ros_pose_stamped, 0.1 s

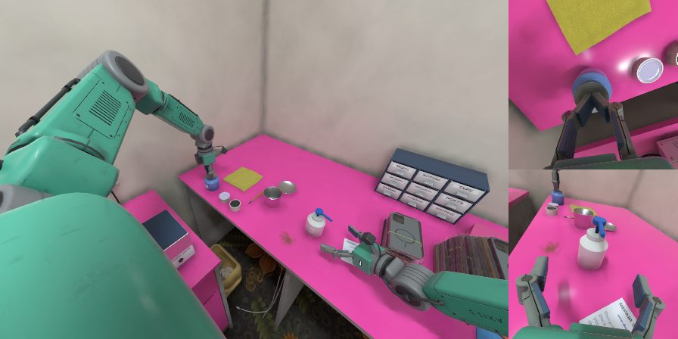R 548 109 65, 26 90 -34, 96 -28 0, 116. L 449 675 75, 1 0 -100, -19 -98 0, 0. Base. Head 43 36. Camera 104 62 607, 58 55 -60, 69 -73 0
right_pose: {position: {x: 0.5485, y: 0.1086, z: 0.0654}, orientation: {x: -0.655, y: -0.491, z: -0.459, w: 0.345}}
right_gripper: {position: 0.1160}
left_pose: {position: {x: 0.4491, y: 0.6746, z: 0.0754}, orientation: {x: -0.995, y: 0.097, z: -0.003, w: 0.002}}
left_gripper: {position: 0.0000}
base: {forward: 0.0000, left: 0.0000, turn_left: 0.000}
head: {pan: 0.759, tilt: 0.635}

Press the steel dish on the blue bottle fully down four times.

right_pose: {position: {x: 0.5496, y: 0.1098, z: 0.0647}, orientation: {x: -0.656, y: -0.491, z: -0.458, w: 0.345}}
left_pose: {position: {x: 0.4472, y: 0.6741, z: 0.0639}, orientation: {x: -0.995, y: 0.097, z: -0.001, w: -0.002}}
left_gripper: {position: 0.0003}
base: {forward: 0.0000, left: 0.0000, turn_left: -0.001}
